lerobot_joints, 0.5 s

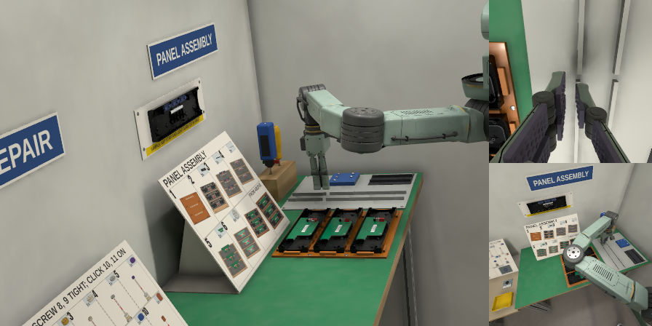R joints -53 97 85 109 82 93 116, 695 -18 59, 0 0 -100, 13 -99 0, 10. Torso joints 602. Base. Camera -59 1842 694, 45 -85 -27, -89 -44 -13
{"j1.pos": -52.9, "j2.pos": 97.1, "j3.pos": 84.9, "j4.pos": 109.3, "j5.pos": 81.6, "j6.pos": 92.5, "j7.pos": 115.7, "grip.pos": 9, "t1.pos": 602.2, "forward.pos": 0.0, "left.pos": 0.0, "turn_left.pos": 0.0}

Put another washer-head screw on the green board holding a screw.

{"j1.pos": -34.7, "j2.pos": 97.6, "j3.pos": 87.2, "j4.pos": 100.7, "j5.pos": 82.0, "j6.pos": 91.1, "j7.pos": 106.4, "grip.pos": 9, "t1.pos": 602.2, "forward.pos": 0.1, "left.pos": 0.0, "turn_left.pos": 0.0}
